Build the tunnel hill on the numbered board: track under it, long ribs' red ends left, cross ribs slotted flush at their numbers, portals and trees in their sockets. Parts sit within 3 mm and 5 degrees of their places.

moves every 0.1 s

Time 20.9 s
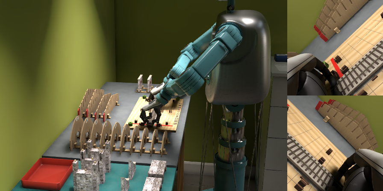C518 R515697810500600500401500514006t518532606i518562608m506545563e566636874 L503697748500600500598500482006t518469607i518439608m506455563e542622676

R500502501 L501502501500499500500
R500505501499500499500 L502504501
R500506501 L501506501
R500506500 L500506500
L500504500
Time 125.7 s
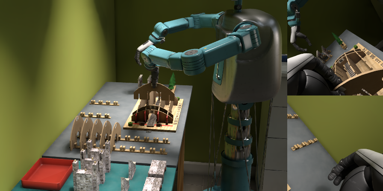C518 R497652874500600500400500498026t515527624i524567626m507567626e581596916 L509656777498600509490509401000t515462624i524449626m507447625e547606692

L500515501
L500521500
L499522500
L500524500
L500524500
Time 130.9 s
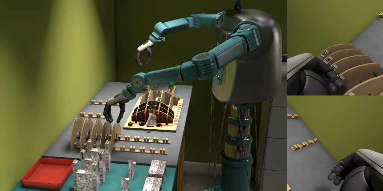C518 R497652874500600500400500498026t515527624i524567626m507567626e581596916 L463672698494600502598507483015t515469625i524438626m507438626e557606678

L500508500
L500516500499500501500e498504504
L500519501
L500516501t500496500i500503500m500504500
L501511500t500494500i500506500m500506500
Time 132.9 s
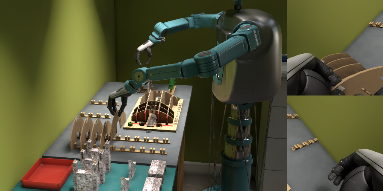C518 R497652874500600500400500498026t515527624i524567626m507567626e581596916 L467666707493600501596507471000t515461624i524447626m507446626e559603675

L521485549501518500500e500491497
L521486550501519499500
L522486551500519499500
L522486551500519500500
L521487550500519500500
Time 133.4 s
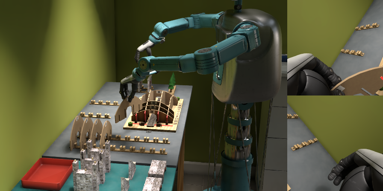C518 R497652874500600500400500498026t515527624i524567626m507567626e581596916 L479658733493600504581507441000t515461624i524447626m507446626e558600675

L521486550501519500500
L521486550501519499500
L521487550500519499500e486495515
L522488550500519500500e485493517
L522489550500519500500
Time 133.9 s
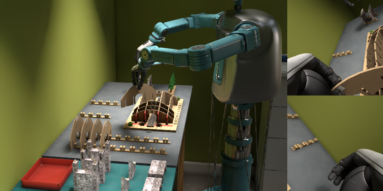C518 R497652874500600500400500498026t515527624i524567626m507567626e581596916 L491651760495600506555507417000t515461624i524447626m507446626e551598682

L522490550501519500500
L521491551501519500500
L521492551500519500500
L521493551500519500500
L522496551501519500500e485500536
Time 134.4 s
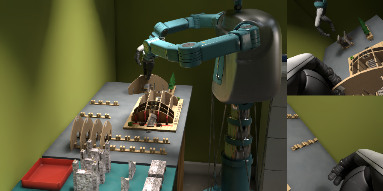C518 R497652874500600500400500498026t515527624i524567626m507567626e581596916 L503647787497600507523508403000t515461624i524447626m507446626e543599698

L522498551501519500500
L521501551500519500500
L521506551500518500500
L519509544500516500500
L515511533501512500500
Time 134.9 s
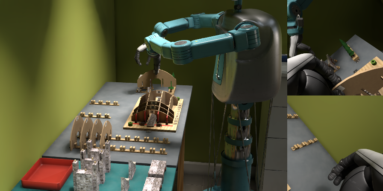C518 R497652874500600500400500498026t515527624i524567626m507567626e581596916 L514648813500600508489508401000t515461624i524447626m507446626e538602721

L509511520501508500500
L503508508t502488496i498507497m499507497
L500505502
L500503500
L500502500
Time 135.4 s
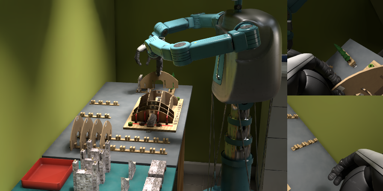C518 R497652874500600500400500498026t515527624i524567626m507567626e581596916 L517652819501600508482508402000t515461625i524447626m506447626e538605727

hold
hold
hold
L500504499500499504500
L500508500501498506500
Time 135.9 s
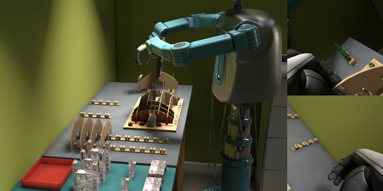C518 R497652874500600500400500498026t515527624i524567626m507567626e581596916 L516654818497600509483508402000t515461625i524447626m506447626e538605726

L500513500501499505500e501503495
L501517500501500502500e501506499
L500520500
L500522500
L500523500
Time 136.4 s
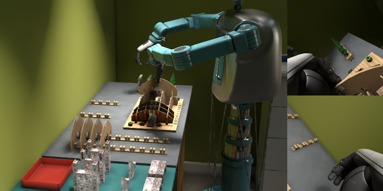C518 R497652874500600500400500498026t515527624i524567626m507567626e581596916 L516664819494599510483509402000t515461625i524447626m506447626e539609725

L501523500
L500522500
L500519500
L500512500
L500504500
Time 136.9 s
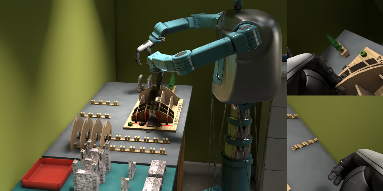C518 R497652874500600500400500498026t515527624i524567626m507567626e581596916 L517673819494599510483509402000t515461625i524447626m506447626e542615727

hold
hold
L500506500
L500513500
L500516500
L500514500
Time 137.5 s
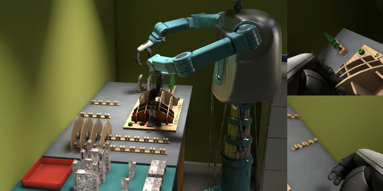C518 R497652874500600500400500498026t515527624i524567626m507567626e581596916 L516677819494599510483509402000t515461625i524447626m506447626e543617728

L500509500
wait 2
Lt501491497i499505498m500504498
L500500500t500497499i500502499m500502499
L500499500t500501500i500499500m500499500
L500498500t500501500
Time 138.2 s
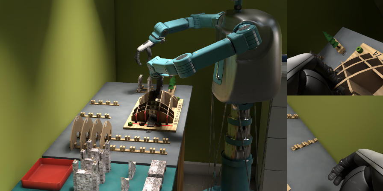C518 R497652874500600500400500498026t515527624i524567626m507567626e581596916 L516679819494599510483509402001t515462625i525447626m507446626e543618728

L500491500t500502500i500498500m500498500e497492498
L500484500t500502500i500497500m500497500
L500476500t500505500i500493500m500493500
L498473498500499500500t500505500i499493500m500493500
L491476484500494499500t500503500
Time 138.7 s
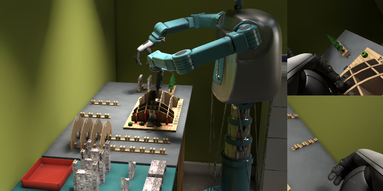C518 R497652874500600500400500498026t515527624i524567626m507567626e581596916 L516670818494599510484509402012t515467625i524440626m507440626e541613726

L483483468500488499500
L478492457500484499500e501489461
L476499452501482499500
L474502451501482499500
L474503451500482499500
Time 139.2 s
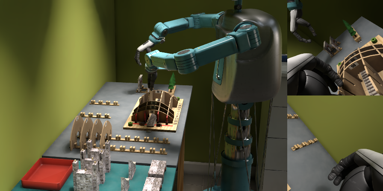C518 R497652874500600500400500498026t515527624i524567626m507567626e581596916 L504666797493599509512510401015t515468625i523438626m507438626e542609706

L474503451500481499500
L474503451500481499500e511495471
L474503451500482499500e511495474
L474503451500482499500e511496476
L475503451500482499500e511497479
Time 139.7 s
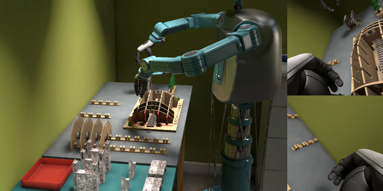C518 R497652874500600500400500498026t515527624i524567626m507567626e581596916 L490667770493600507545509411015t515468625i523438626m507438626e548607691

L474502451500481499500e510497482
L474502451500481500500e509497484
L474503451500482500500e508498487
L474503451501482499500e507498490
L474503451501481499500
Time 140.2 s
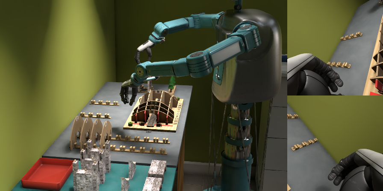C518 R497652874500600500400500498026t515527624i524567626m507567626e581596916 L476668744492600505572509431015t515468625i523438626m507438626e553606683

L474503451500481499500
L474503451500482499500
L474503451500482499500
L474503451500481500500
L474503452499481500500
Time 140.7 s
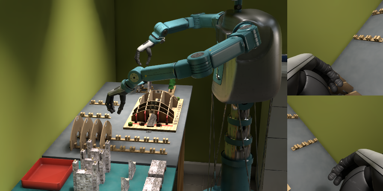C518 R497652874500600500400500498026t515527624i524567626m507567626e581596916 L462670718493600504591508460015t515468625i523438626m507438626e553606683

L475502453499482500500
L479502461500486500500
L484502471500489500500
L491501485499494500500
L497499496499498500500
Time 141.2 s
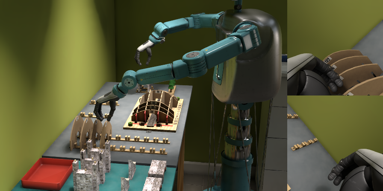C518 R497652874500600500400500498026t515527624i524567626m507567626e581596916 L452671700493600502598507483015t515468625i523438626m507438626e548607691

hold
L500500500
hold
hold
L500508501
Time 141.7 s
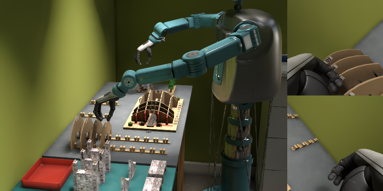C518 R497652874500600500400500498026t515527624i524567626m507567626e581596916 L452671700493600501598507483015t515468625i523438626m507438626e548607691

L500516501
L500519500
L500516499t500495500i500503500m500504500
L501510500t500493500i500505500m500506500
L500504500t500493500i500506500m500506500
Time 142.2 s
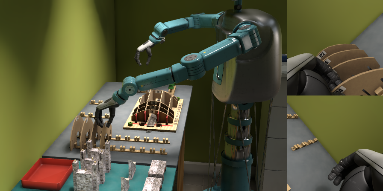C518 R497652874500600500400500498026t515527624i524567626m507567626e581596916 L452678700493600501598507483007t515464625i523441626m507442626e547611695

Lt500494500i500506500m500507500
Lt500494500i500506500m500506500
Lt500498499i500506499m500503499
Lt501494498i500502499m499502498
Lt501489496i499502498m499504497
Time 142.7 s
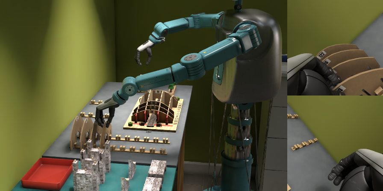C518 R497652874500600500400500498026t515527624i524567626m507567626e581596916 L452679700493600501598507483001t515461625i524446626m506446626e547611696

Lt501485495i499503498m499505497
Lt501487495i499505498
L500494500t501488496
L500488500m500506497
L500481500t501489496e502487487
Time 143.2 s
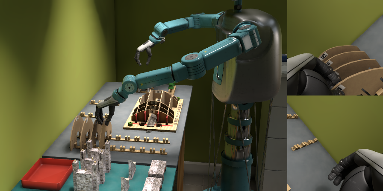C518 R497652874500600500400500498026t515527624i524567626m507567626e581596916 L452676700493600501598507483000t515460625i524445625m506445626e548610694

L501477502500501500500e503484485
L507475512500506500500
L515477522500512500500
L521482530500516500500
L524488534500518500500
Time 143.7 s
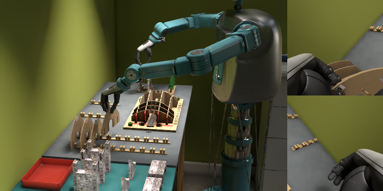C518 R497652874500600500400500498026t515527624i524567626m507567626e581596916 L459664710493600502594507465000t515460624i524445625m507445626e552604683

L524491536501519500500
L524491536501520499500
L524491536501520499500
L524491536500519500500e502496496
L524492536500519500500e500496498
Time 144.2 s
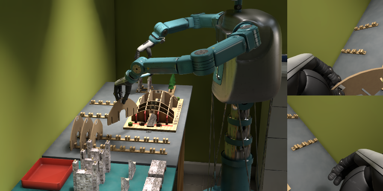C518 R497652874500600500400500498026t515527624i524567626m507567626e581596916 L472660729494600504576507435000t515460624i524445625m507445626e555602679

L523491536501519500500e498497501
L523490536501519499500e498499503
L524490536500519499500
L524491536500519500500
L523492535500519500500
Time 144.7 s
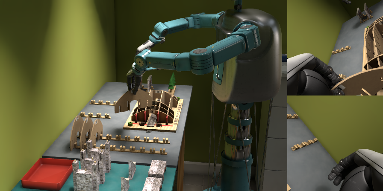C518 R497652874500600500400500498026t515527624i524567626m507567626e581596916 L485655748496600506549507413000t515460624i524445625m507445626e554602680

L523492535500519499500
L523492536501519499500
L524492536501518500500
L524494535500518500500e490498514
L523493535500519500500
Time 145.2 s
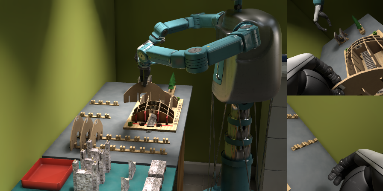C518 R497652874500600500400500498026t515527624i524567626m507567626e581596916 L498651767498600507517507402000t515460624i524445625m507445626e549602687

L523493535500519500500
L523493535500518500500
L522494534500518500500
L518496528500515500500
L513499521500510499500
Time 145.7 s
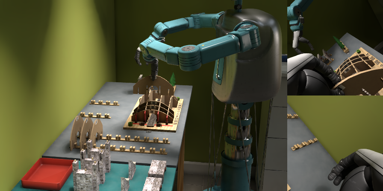C518 R497652874500600500400500498026t515527624i524567626m507567626e581596916 L509648783500600507486507401000t515460624i524445625m507445626e544602698

L507503511500505499500
L502505503
L500504500
L500502500t502489497i498506498
hold
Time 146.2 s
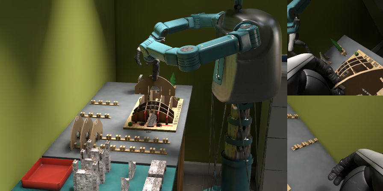C518 R497652874500600500400500498026t515527624i524567626m507567626e581596916 L510649785501600507483507402000t515460625i524445625m507445626e543604700

hold
hold
L500506498500501500500
L500512498500501499500e501503500
L499517498
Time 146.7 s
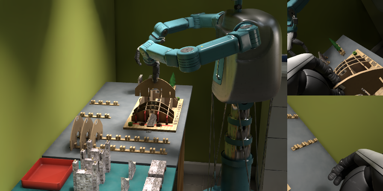C518 R497652874500600500400500498026t515527624i524567626m507567626e581596916 L510653785502600507482507402000t515460625i524445626m507445626e543605700

L499520499
L500522500
L500522500
L500521500
L500522500
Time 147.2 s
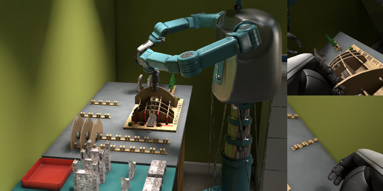C518 R497652874500600500400500498026t515527624i524567626m507567626e581596916 L510664785502600507482507402000t515460625i524445626m507445626e544610702

L500521500
L500518500
L500511500
hold
hold
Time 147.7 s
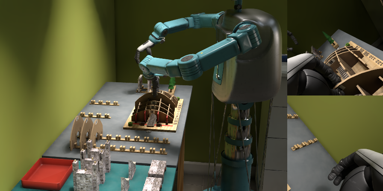C518 R497652874500600500400500498026t515527624i524567626m507567626e581596916 L510671785502600507482507402000t515460625i524445625m507445626e545614703

hold
L500506500t502488496m499505498
L500513500
L500517500e501506503
L500516500e501505503
